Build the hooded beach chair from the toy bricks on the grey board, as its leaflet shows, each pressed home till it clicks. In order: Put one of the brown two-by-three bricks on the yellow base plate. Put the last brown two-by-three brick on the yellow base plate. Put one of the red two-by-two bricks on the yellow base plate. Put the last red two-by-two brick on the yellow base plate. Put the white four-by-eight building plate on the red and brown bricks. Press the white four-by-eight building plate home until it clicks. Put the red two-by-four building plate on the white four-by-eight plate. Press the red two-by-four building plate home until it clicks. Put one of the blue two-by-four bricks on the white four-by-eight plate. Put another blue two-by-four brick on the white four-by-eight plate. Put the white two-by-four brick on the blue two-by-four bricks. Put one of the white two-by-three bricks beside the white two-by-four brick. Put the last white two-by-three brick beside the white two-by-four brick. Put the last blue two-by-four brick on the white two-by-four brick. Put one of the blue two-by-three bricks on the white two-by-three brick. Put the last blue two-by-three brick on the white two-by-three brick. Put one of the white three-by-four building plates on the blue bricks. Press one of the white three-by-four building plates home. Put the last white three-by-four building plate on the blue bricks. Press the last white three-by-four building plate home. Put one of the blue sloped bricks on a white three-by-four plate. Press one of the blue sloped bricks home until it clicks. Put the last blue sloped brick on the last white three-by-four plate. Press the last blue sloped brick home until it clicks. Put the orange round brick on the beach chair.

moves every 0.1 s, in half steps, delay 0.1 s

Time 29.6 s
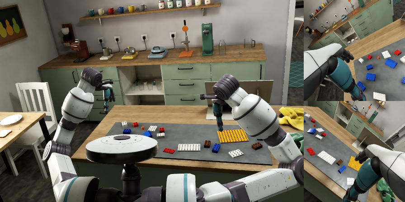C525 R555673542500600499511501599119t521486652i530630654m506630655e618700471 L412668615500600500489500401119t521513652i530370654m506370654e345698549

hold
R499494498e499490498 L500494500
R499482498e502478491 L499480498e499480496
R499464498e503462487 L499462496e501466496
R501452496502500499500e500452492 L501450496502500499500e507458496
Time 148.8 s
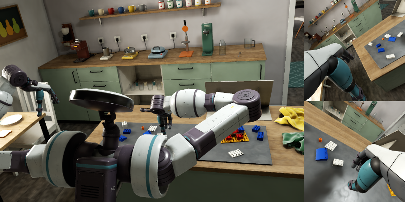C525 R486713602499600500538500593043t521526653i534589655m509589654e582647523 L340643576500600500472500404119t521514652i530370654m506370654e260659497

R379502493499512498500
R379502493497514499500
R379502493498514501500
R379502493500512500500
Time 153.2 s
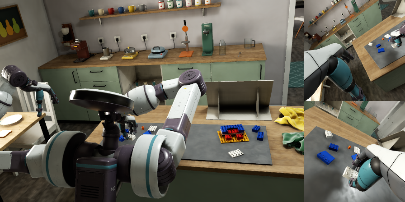C525 R441716604500600500554500584027t521534653i533581655m509581654e537631562 L340643577500600500471500404119t521514652i530370654m506370654e260659497

R621494505499488498500e617500422
R621492505500488500500e618508413
R623492506500488500500e612508404
R625494505500488500500e604514399
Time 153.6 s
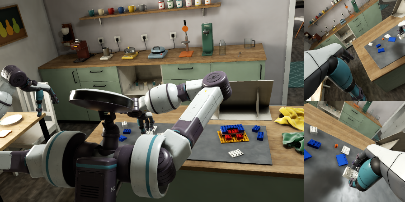C525 R468714605500600500545500589027t521534653i533581655m509581654e562631543 L339643577500600500471500404119t521514652i530370654m506370654e260659496

R623494506500488500500e596522396
R621492507502488499500e589520390
R621494507502486499500e581524387
R623492506500486500500e569530390
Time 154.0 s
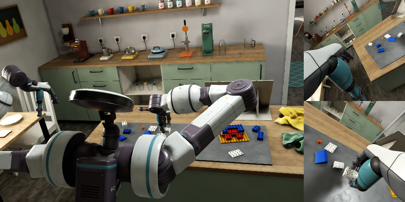C525 R495713606500600500536500593027t521534653i533581655m509581654e582636520 L339643577500600500471500404119t521514652i530370654m506370654e260659497

R623494506500488500500e561528391
R623494506500488500500e552530395
R623492506502486499500e543530398
R621492507502486499500e534530408
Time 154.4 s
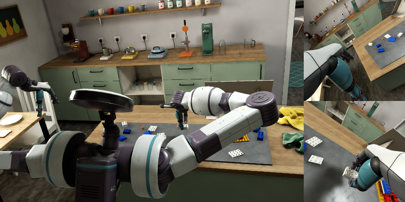C525 R521712608500600500526500597027t521534653i533581655m509581654e593643497 L339643577500600500471500404119t521514652i530370654m506370654e260659497

R621494505500488500500e528528415
R623496504500488500500e520528427
R623494506502488499500e515524436
R623492506502490499500
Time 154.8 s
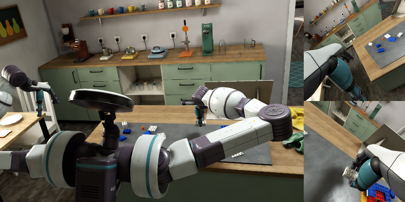C525 R548710609500600500516500599027t521534653i533581655m509581654e598648480 L339643576500600500471500404119t521514652i530370654m506370654e260659497

R621492505500490500500
R619496505499490498500
R613502506501492497500e504512477
R602510506502494499500e502508484
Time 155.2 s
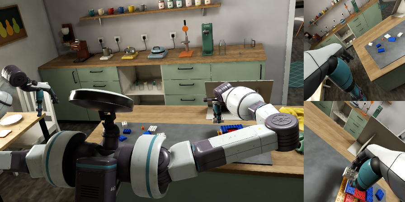C525 R574710610500600500509500600027t521534653i533581655m509581654e600653472 L339643576500600500471500404119t521514652i530370654m506370654e260659497

R580518504502494499500
R557528503
R533530502499498498500
R513528499
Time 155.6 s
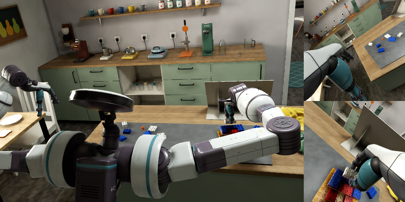C525 R587715611500600500506500600027t521534653i533581655m509581654e600655471 L340643576500600500471500404119t521514652i530370654m506370654e260659497

R502516499
hold
hold
R501504502501500502500
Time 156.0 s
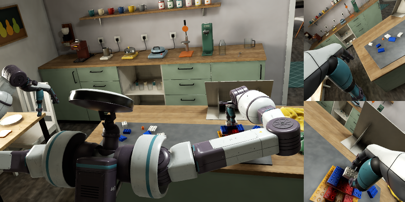C525 R588717611500600500505500600027t521534653i533581655m509581654e600655471 L339643576500600500471500404119t521514652i530370654m506370654e260659497

R502508504500500504500
R501510502
R500510500
R500510500
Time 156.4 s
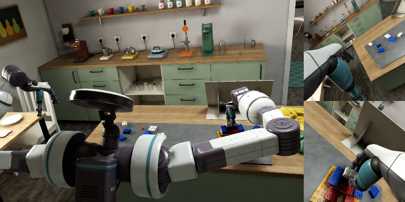C525 R588719611498600500505500600027t521534653i533581655m509581654e600656472 L339643577500600500471500404119t521514652i530370654m506370654e260659497

R500508500
R500508500
R500508500
hold
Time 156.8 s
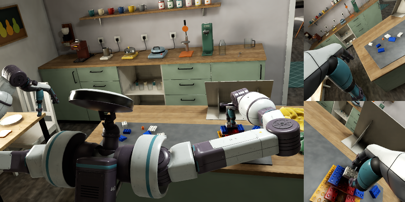C525 R588720611499600500505500600027t521534653i533581655m509581654e600656472 L339643576500600500471500404119t521514652i530370654m506370654e260659497

R500508500
hold
R500506500
R500508500t503516496i499492498m499492497
R500512500t504526492i499487496m499487495
R500516500t504531490i498484495m499485494
R500522500
R500526500
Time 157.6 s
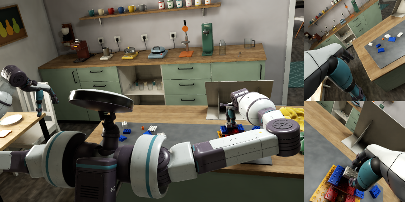C525 R588721611499600500505500600026t521534653i534580654m509580654e600657472 L339643576500600500471500404119t521514652i530370654m506370654e260659497

R500530500t505531489
R500534500t503531489i498484495
R500530500
hold
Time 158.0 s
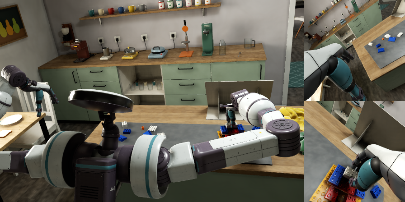C525 R588722611499600501506499600025t521534652i533580654m509580653e600657472 L339643576500600500471500404119t521514652i530370654m506370654e260659497

hold
R500522500
R500514500
R500508500498500501500e499494498
R500504500t503524493i499488497m500489496
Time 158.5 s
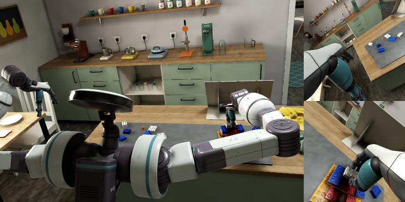C525 R588721611498600500506500600025t521534652i533580654m509580654e600657472 L339643576500600500471500404119t521514652i530370654m506370654e260659497

R500504500t501508498i500496499m500496499
R500504500t499500500i499500500m499500500
Rt499500500i500501500m500501500
Rt500500499i500501500
Rt500500499i500501500m500501500
Rt500498500i500503500m500503500
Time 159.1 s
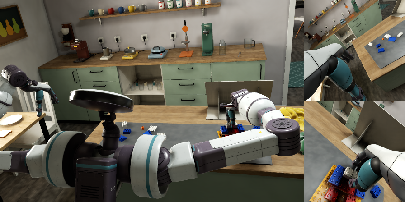C525 R588721611498600500506500600030t521532652i533582655m509582654e600656472 L339643576500600500471500404119t521514652i530370654m506370654e260659497

Rt500497500i500503499m500504499
Rm500502499
Rt500499500i500502500m500501500
R500498500t501500501i500502501m500501501
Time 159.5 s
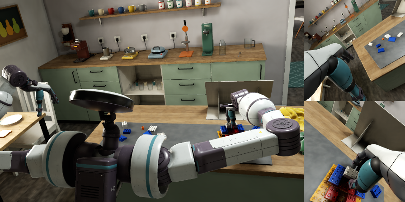C525 R588722611498600500506500600036t521529652i533585654m509585653e600656472 L339643577500600500471500404119t521514652i530370654m506370654e260659497

R500492500
R500482500
R500474500m500501500
R496468502
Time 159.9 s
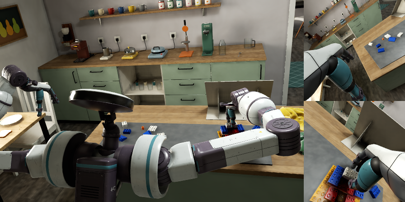C525 R588719611498600500506500600037t521529653i533587655m509586654e600656472 L339643577500600500471500404119t521514652i530370654m506370654e260659497

R485458506
R466452512500498500500t500498500i500502500m500502500
R438458523t500495500i500505500m500505500e494474528
R414472533500496500500t500491500i500508500m500508500e491468542
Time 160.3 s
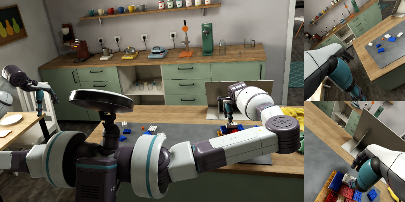C525 R580709614498600500505500600041t521527653i533589655m509589654e599652475 L340643576500600500471500404119t521514652i530370654m506370654e260659497

R397486538500494500500t500491500i500509500m500508500
R389498541498494501500i500506500
R386504542500496500500
R386506542500494500500e479474571
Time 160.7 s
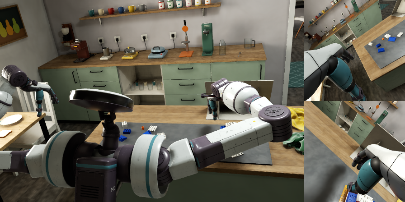C525 R557708623498600500501500600058t521519653i533597655m509597654e597648488 L339643577500600500472500404119t521514652i530370654m506370654e260659497

R385504541500494500500e475470575
R385502541500494500500e473478576
R386504542500494500500e468480580
R386506542502492499500e464484582
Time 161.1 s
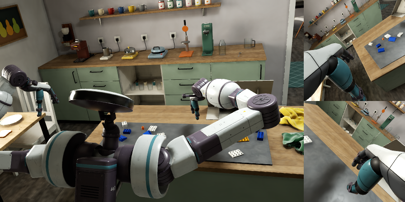C525 R535708630499600499497501600058t521519653i533597655m509597654e592643501 L339643576500600500472500404119t521514652i530370654m506370654e260659497

R385506541503492501500e460484581
R385506541501494502500e454486584
R385504541500494500500e450486583
R385506541500492500500e445490583
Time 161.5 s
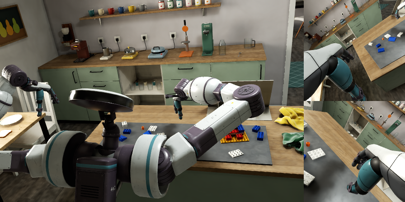C525 R506710640499600499492501600058t521519653i533597655m509597654e580639524 L339643576500600500472500404119t521514652i530370654m506370654e260659497

R386504542502492499500e440488581
R386504542502494499500e436492580
R386504542503494501500e432494577
R385504541501494502500e429498574
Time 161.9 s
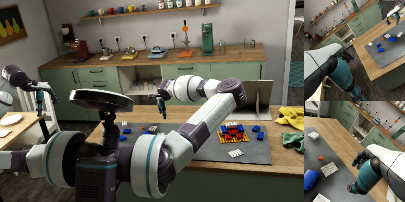C525 R481711650500600499486500599058t521519653i533597655m509597654e565636542 L339643577500600500472500404119t521514652i530370654m506370654e260658497

R387506540500494500500e424498572
R387506540502494499500e418500570
R386504542502494499500e416500564
R386506542503494501500e413504562
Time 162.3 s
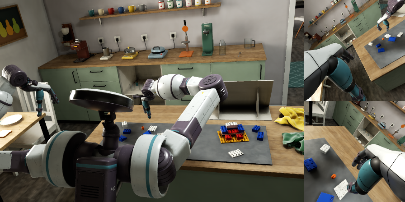C525 R456712658500600499482501598058t521519653i533597655m509597654e547636558 L339643577500600500472500404119t521514652i530370654m506370654e260659497

R385504541503494501500
R388508539502494499500
R397512538502496499500
R408518533503496501500
